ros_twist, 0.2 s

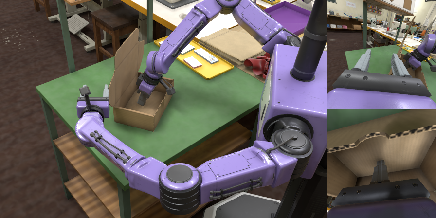R 566 -110 18, 32 -3 -95, 8 100 0, 0. L 665 69 183, 35 -94 -6, -94 -35 -3, 58. Base. Camera 226 894 884, 18 -74 -65, -96 -26 3

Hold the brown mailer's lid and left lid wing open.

right_twist: {linear: {x: 0.000, y: 0.000, z: 0.000}, angular: {x: 0.00, y: 0.00, z: 0.00}}
right_gripper: {position: 0.000}
left_twist: {linear: {x: -0.129, y: -0.045, z: -0.009}, angular: {x: 0.02, y: 0.02, z: -0.37}}
left_gripper: {position: 0.058}
cmd_vel: {linear: {x: 0.000, y: 0.000}, angular: {z: 0.00}}
